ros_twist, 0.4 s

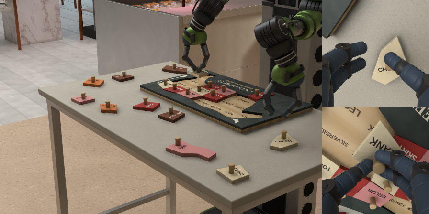R 225 -158 943, -6 7 -100, -66 75 9, 2, tips 0 -10 145, 12 8 147, -12 11 146. L 316 333 932, 10 -14 -99, -61 78 -17, 22, tips 0 20 146, 12 -19 147, -12 -19 147. Base. Camera 1424 1324 1475, -54 -77 -34, -82 58 -2

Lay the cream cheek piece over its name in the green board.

right_twist: {linear: {x: -0.009, y: -0.008, z: -0.045}, angular: {x: 0.01, y: -0.01, z: -0.05}}
right_gripper: {position: 0.000}
right_thumb: {thumb_x: 0.000, thumb_y: 0.000, thumb_z: 0.000}
right_index: {index_x: 0.000, index_y: 0.000, index_z: 0.000}
right_middle: {middle_x: 0.000, middle_y: 0.000, middle_z: 0.000}
left_twist: {linear: {x: 0.018, y: 0.059, z: -0.036}, angular: {x: 0.07, y: 0.06, z: -0.18}}
left_gripper: {position: 0.022}
left_thumb: {thumb_x: 0.000, thumb_y: 0.000, thumb_z: 0.000}
left_index: {index_x: 0.000, index_y: 0.000, index_z: 0.000}
left_middle: {middle_x: 0.000, middle_y: 0.000, middle_z: 0.000}
cmd_vel: {linear: {x: 0.000, y: 0.000}, angular: {z: 0.000}}
